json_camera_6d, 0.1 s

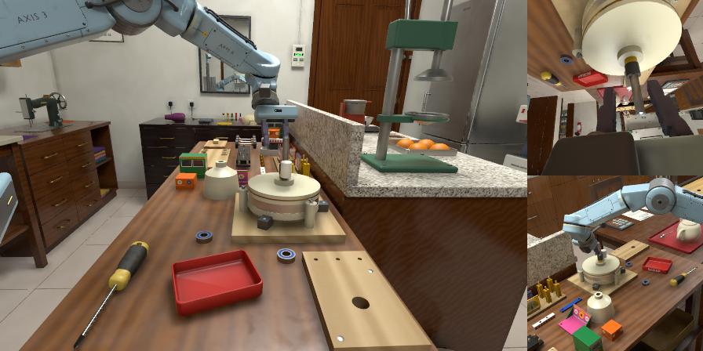R 12 -85 678, 8 97 -21, 98 -4 21, 38. Base. Camera 312, 2 -95 -31
{"arm": {"position": [0.012, -0.085, 0.678], "rotation": [-0.194, 0.226, 0.955, 0.978, -0.036, 0.207], "gripper": 0.038}, "base": [0.000, 0.000, 0.000]}

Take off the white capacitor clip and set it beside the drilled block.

{"arm": {"position": [0.027, -0.077, 0.665], "rotation": [-0.203, 0.264, 0.943, 0.975, -0.039, 0.220], "gripper": 0.038}, "base": [0.000, 0.000, 0.000]}
